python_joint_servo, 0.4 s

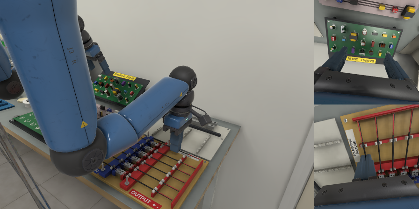R joints 7 0 110 0 -110 -99, 427 -257 844, 0 0 -100, -100 -4 0, 2. L joints 3 9 121 0 -100 -3, 551 239 986, 50 3 -87, -1 100 3, 94. Torso joints 692. Base. Camera -60 -505 1223, 76 51 -40, 58 -82 5
right.servo_j([0.120, 0.003, 1.916, 0.003, -1.916, -1.726])
right.gripper.move(0.002)
left.servo_j([0.048, 0.154, 2.113, -0.004, -1.743, -0.047])
left.gripper.move(0.094)
torso.move(0.692)
base.move(0.000, 0.000, 0.000)

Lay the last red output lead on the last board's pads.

right.servo_j([0.122, -0.006, 1.893, 0.003, -1.886, -1.728])
right.gripper.move(0.000)
